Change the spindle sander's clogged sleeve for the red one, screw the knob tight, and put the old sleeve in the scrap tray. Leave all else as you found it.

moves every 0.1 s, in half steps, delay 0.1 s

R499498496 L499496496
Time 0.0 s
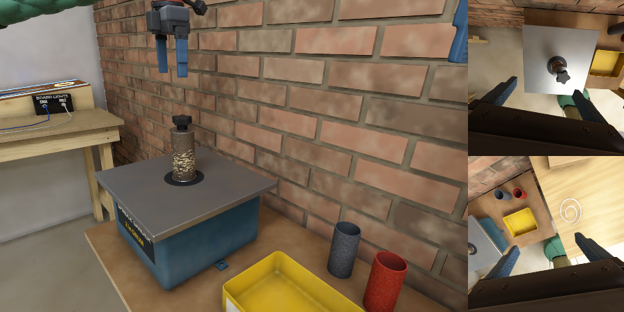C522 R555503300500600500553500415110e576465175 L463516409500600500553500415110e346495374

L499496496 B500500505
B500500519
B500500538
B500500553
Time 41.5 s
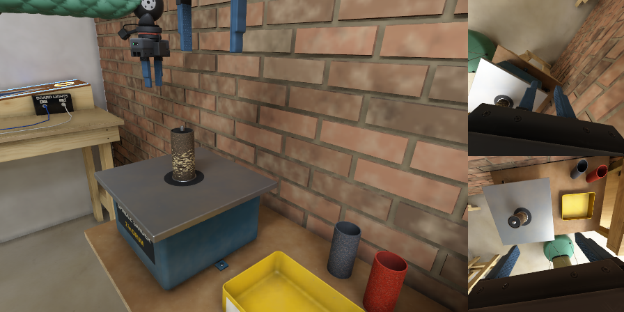C522 R487502371500600500575500433110e541465257 L437529459500600500547500588034e322475404

hold
R497498500 L506516501496502493503
L517532499491502486505
L528554500485504479500
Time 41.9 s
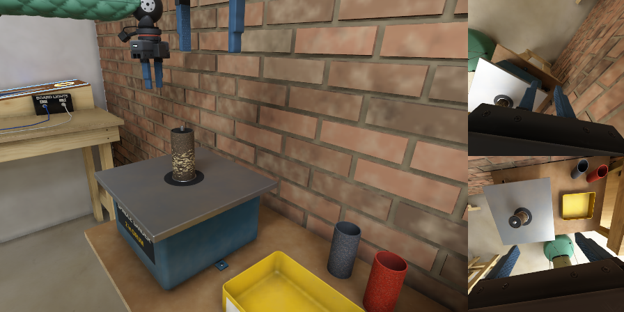C522 R486503372500600500575500433110e540464258 L438532460503600499548500588034e321476405

L535568502483504473506e512562524
L539580504480504470500e512568524
L539582504479506468503e513572523
L542582504479506465500e517580524
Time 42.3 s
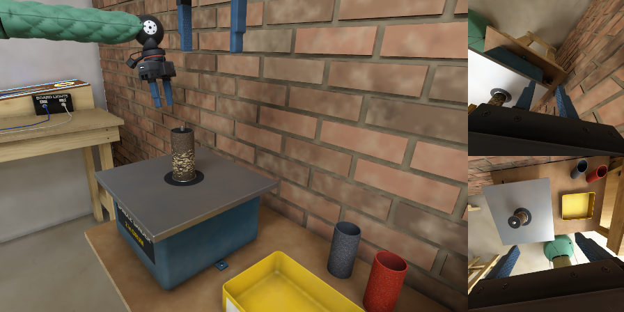C522 R487503372500600500574500433110e541464258 L445546461521597485550502586044e321487408

L539580504479504465503e519582523
L541580503479504465500e522582521
L539580504479506465503e529584520
L539580504478506467500
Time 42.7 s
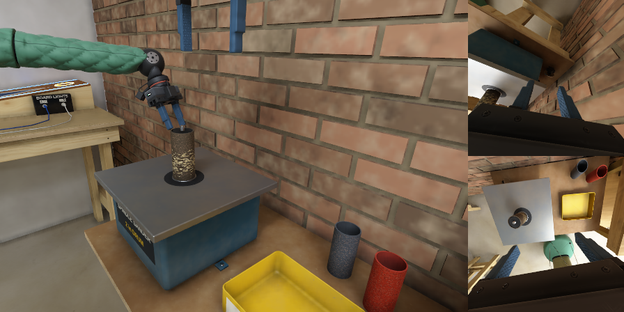C522 R487503372500600500574500433110e541464258 L454564462542586471554503584050e322501412

L541578505478504467503
L539578504479504465500
L538578502479504465500e549598512
L534574501481504467500e549594506
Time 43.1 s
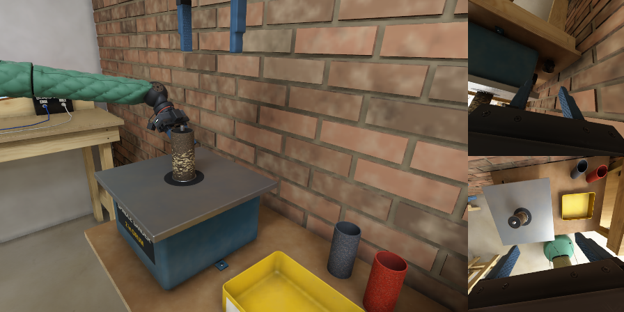C522 R487503372500600500574500433110e541464258 L462580464558568456558502582053e326519415

L530572496480504470500
L525568490482504471500e544612497
L521564485483504473503e541622493
R500496497 L514548486487504477500e535608489
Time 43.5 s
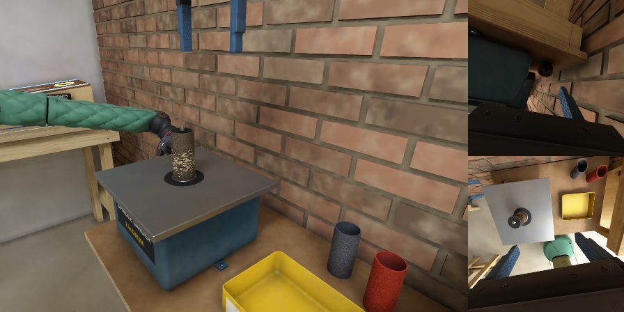C522 R487503372500600500574500433110e541464258 L468595463569548446561501579053e332537415

L510530487490502485500e530580489
L504512492e525548493
L501502494497500497500e527526498
hold
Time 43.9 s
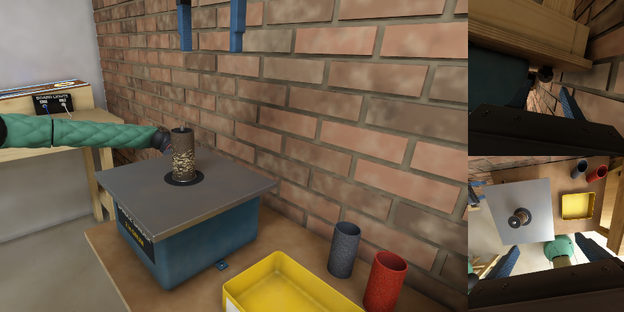C522 R487503372500600500575500433110e541464258 L469602462572538443562500578056e334552413

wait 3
L500496497
hold
L502498496
L515504487e532526497
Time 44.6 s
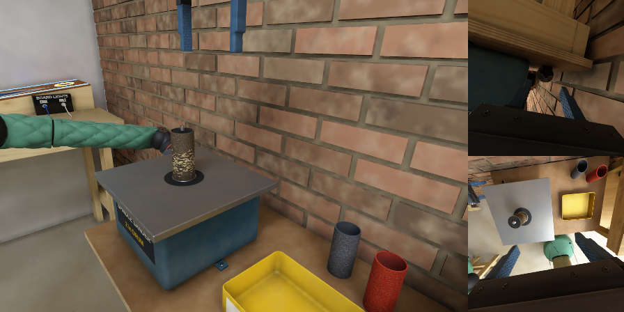C522 R487503372500600500575500433110e541464258 L469602462572538442562500578056e334552413

L531510475500502500500e538540492
L542516466500504500500e549554491
L545518463e550560488
L539516468502502499500e545558486
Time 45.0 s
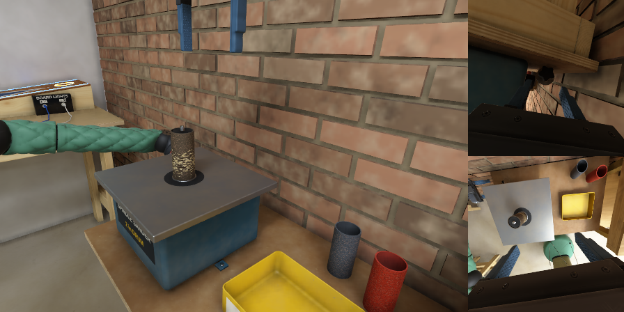C522 R487502372500600500574500433110e541464258 L475604458572538441563500577056e337558412

L531512472e541552487
L527510476e535546486
L523508478e538534492
L523508478e536524494
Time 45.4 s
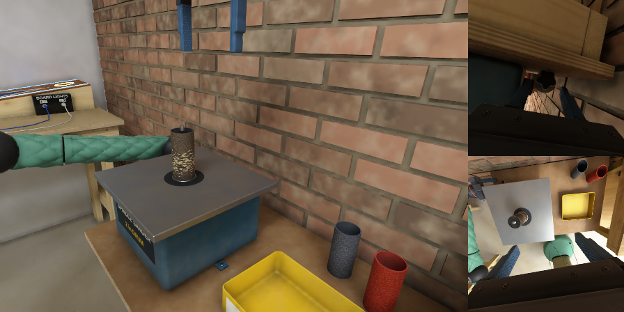C522 R487503372500600500575500433110e541464258 L482608452571538441564500577056e341567410

L522506479
L522508479501500502500
L520506481
L513502487500500500500
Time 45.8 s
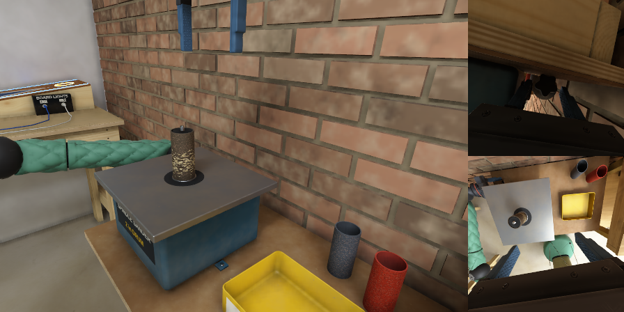C522 R487503372500600500574500433110e541464258 L486610449571538441564500577056e344569409

hold
hold
hold
hold
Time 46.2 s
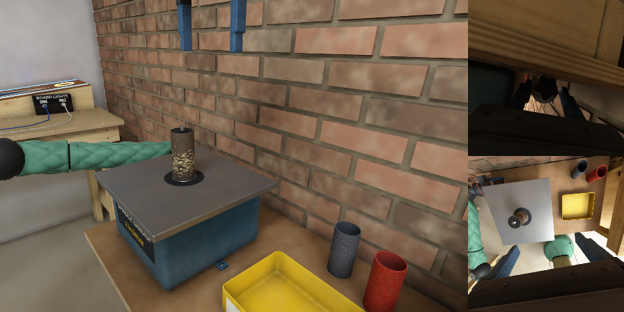C522 R487503372500600500574500433110e541464258 L488611447571538441564500577056e345570409

hold
hold
hold
hold
L499496498500500500478
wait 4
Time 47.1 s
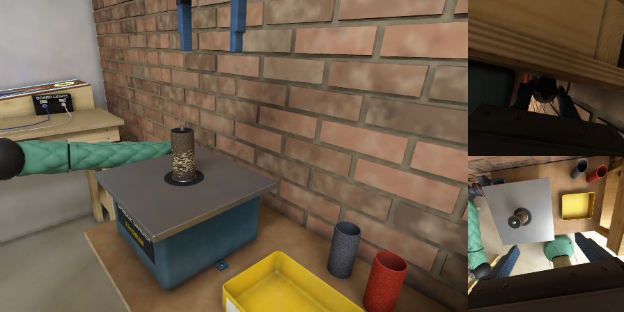C522 R487503372500600500574500433110e541464258 L488611447571538441564500577043e345570409

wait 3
L490490510
L479484522
L470478533
L467478535
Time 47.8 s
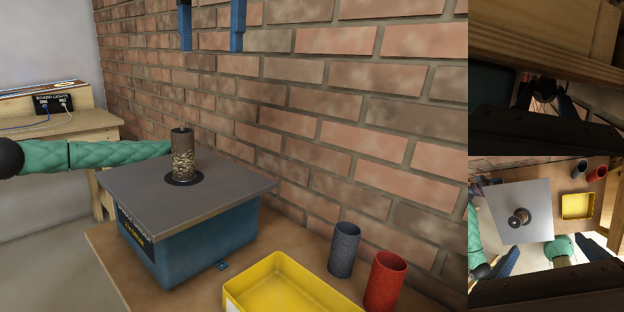C522 R487503372500600500575500433110e541464258 L486610450571538441564500577043e344569409

L465474542
L461474544e519486505
L458468547
L459462544
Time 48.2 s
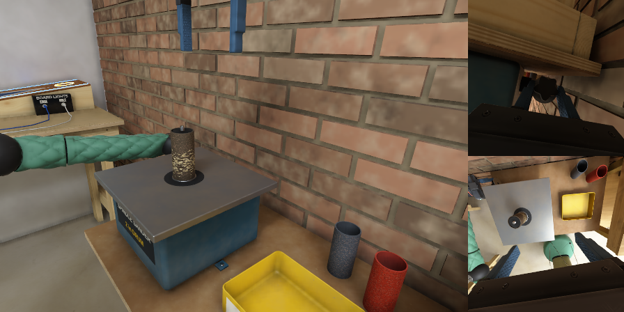C522 R487503372500600500574500433110e541464258 L479606459571538441564500577043e343567410

L467442535
L479418522
L492396509e512460511
L497384500503502500500e513456513
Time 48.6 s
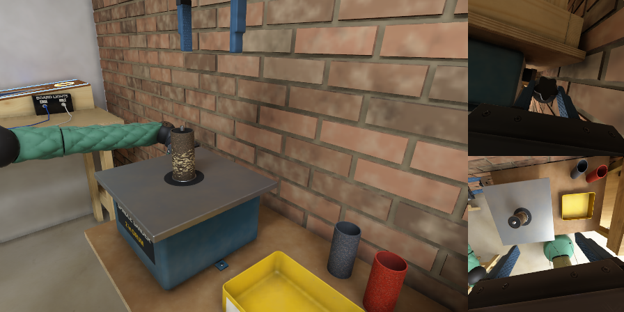C522 R487503372500600500574500433110e541464258 L472595466571538441564500577043e340561412

L498380494509508495500e517456512
L497380490516514492500e520458509
L496386483530524486500e525456508
L494392474540532483500e529454510
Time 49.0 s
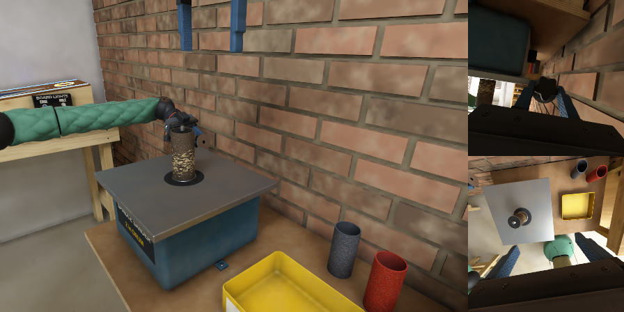C522 R487502372500600500574500433110e541464258 L471572466569540440567494574043e338551414

L491416466548538479500
L489442458549540478500
L486468455549540478500
L484484456550540479500
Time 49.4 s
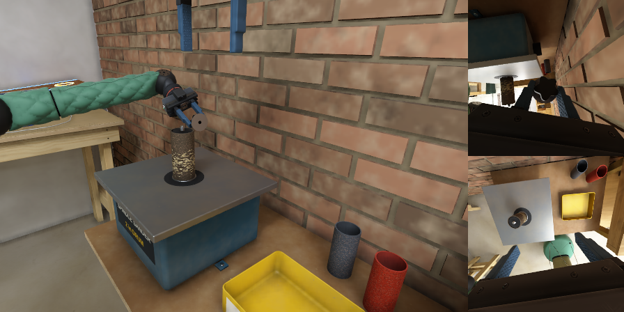C522 R487503372500600500575500433110e541464258 L470555460560550438580463548043e338543415

L485492453552540478500
L485496450549540478500e486496499
L485502447548540479500
L485502447549540478500
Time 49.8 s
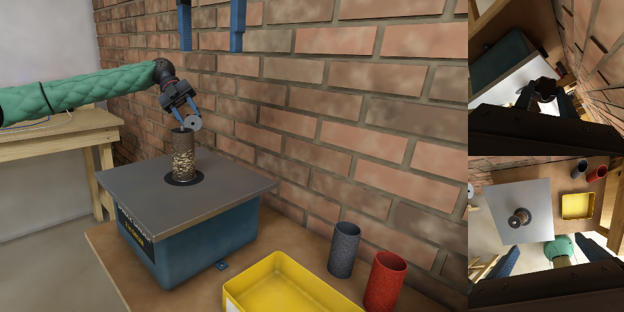C522 R487503372500600500575500433110e541464258 L466554451552563442580441507043e333542415

L484504446552540478500
L482504450550540479500
L480506454548538479500
L481506458549540478500e469506494
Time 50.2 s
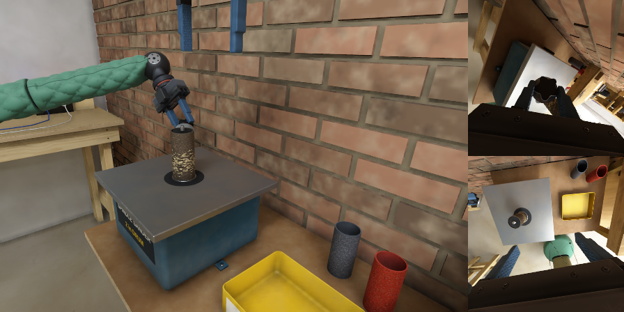C522 R487503372500600500574500433110e541464258 L463556441547575453566435463043e325541414

L479506465549540478500e467502494
L482506468549540478500e465504492
L482506471549538478500
L481508474549538478500
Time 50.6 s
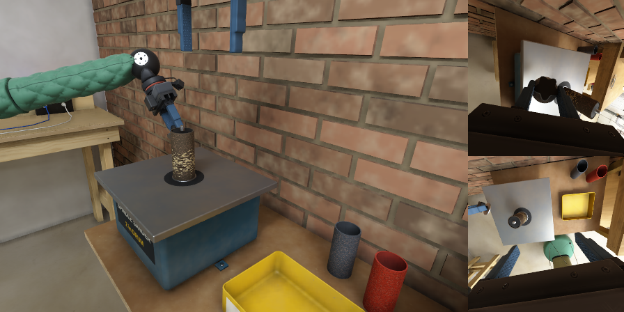C522 R487503372500600500575500433110e541464258 L459558434549581467540446426043e316541412

L478510474550540479500
L478508474549540478500
L480508472548538479500
L483506476543534480500
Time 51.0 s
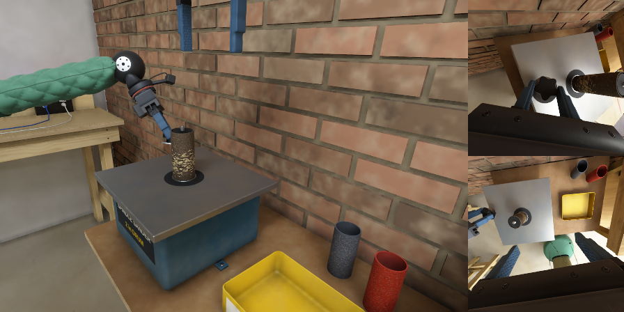C522 R487503372500600500575500433110e541464258 L455560429554582482509473404043e305543410

L486504480534528485500
L491502486522518489500e485502494
L496500493512510495500
hold
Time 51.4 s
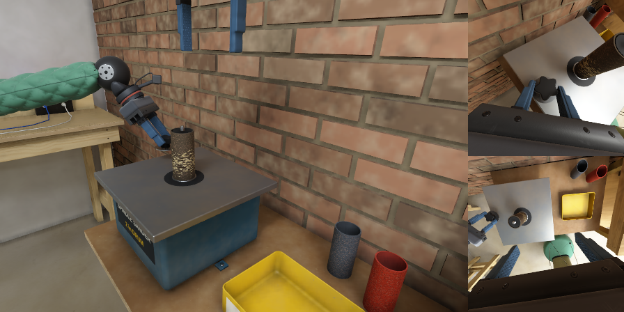C522 R487502372500600500574500433110e541465258 L452562425561579491488497401043e298543407

L500494497502500499500
hold
hold
R490512510503502497460
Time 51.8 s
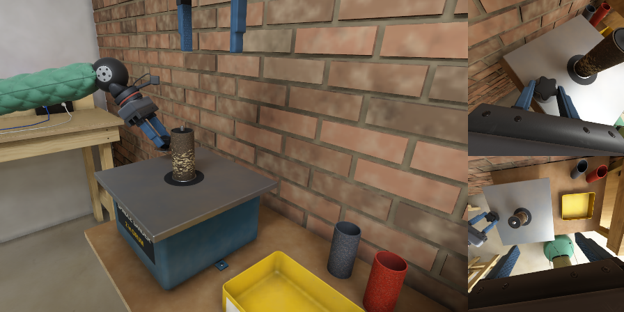C522 R487503372500600500575500433110e541465258 L452562425561579492487500401043e297543406

R480530526505504496500
R469550544506506492500
R462560557510508490465e471516563
R454572564511508488500e465518570
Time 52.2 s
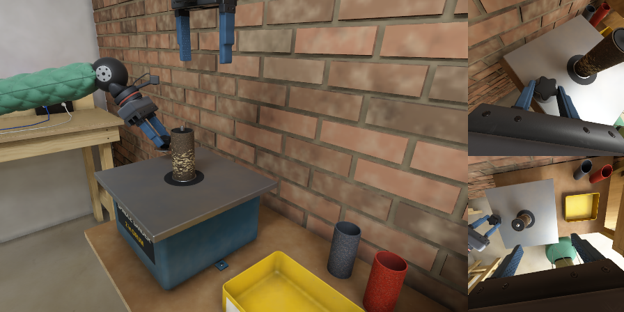C522 R484508377503600502573500431085e539466263 L452562425561579492487500401043e297543406

R454574566514508489504e462522573
R457574564514508489500e460526571
R460576559512508490500e462528570
R469578544509506492500
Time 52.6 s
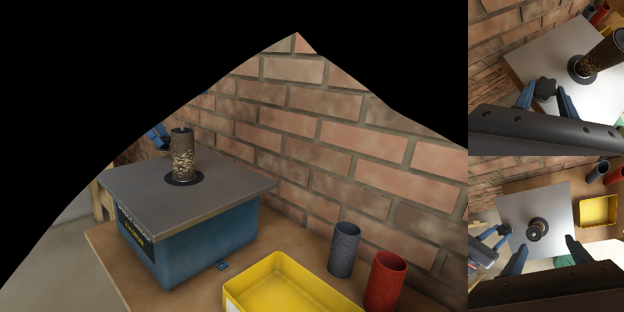C522 R474524391511599510569499427074e531468275 L452562425561579492487500401043e297543407

R480578526506504495495
R493578511
R498574501502500499492e499540524
R500564497
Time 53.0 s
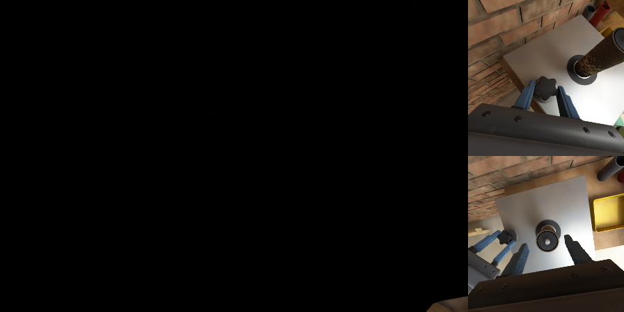C522 R470540398516598513566499425069e528474283 L452562425561579492487500401043e297543407

R500548497
R500540497
R500534497
R500518497
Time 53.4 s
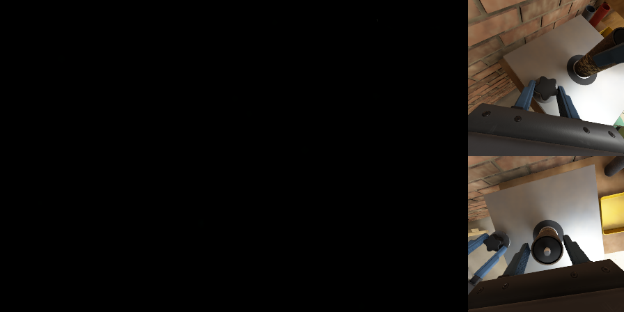C522 R470552398516598513566499425066e529479285 L452562425561579492487500401043e297543407

R499504496500500500497
hold
hold
hold
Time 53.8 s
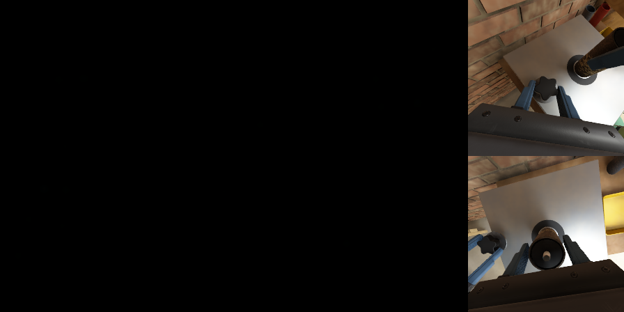C522 R470555398516598513566499425063e530481286 L452562425561579492487500401043e297543407

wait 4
R499494496
hold
hold
hold
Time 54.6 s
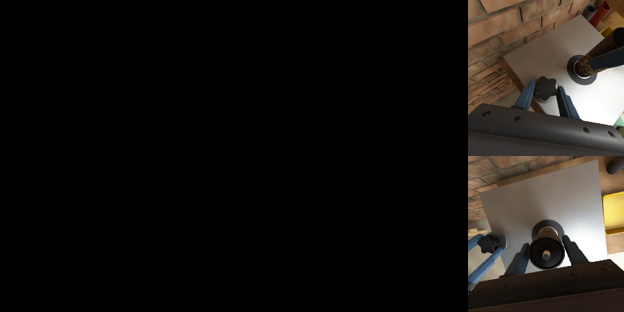C522 R470555398516598513566499425063e530481286 L452562425561579492487500401043e297543407

R500496497501500502497
hold
R500496497500500500497
hold
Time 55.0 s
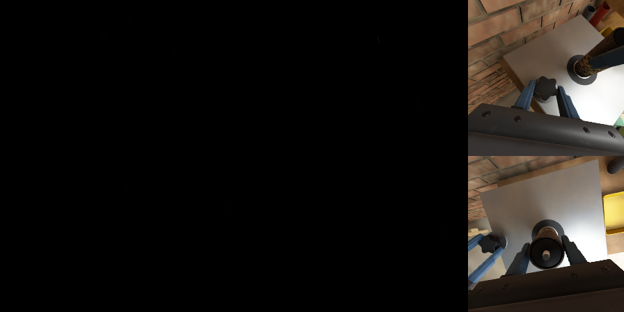C522 R470555398515598514566500425057e530481285 L452562425561579492487500401043e297543407

R500496497500500500497
hold
R500498497500500500497
hold
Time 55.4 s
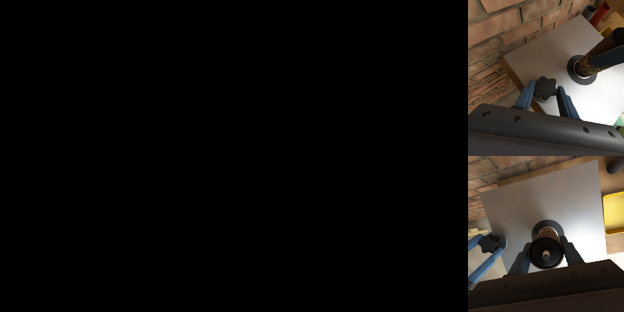C522 R470555398516598513566500425053e530481285 L452562425561579492487500401043e297543407

R499498498502500499497
hold
R499498498500500500500
hold
hold
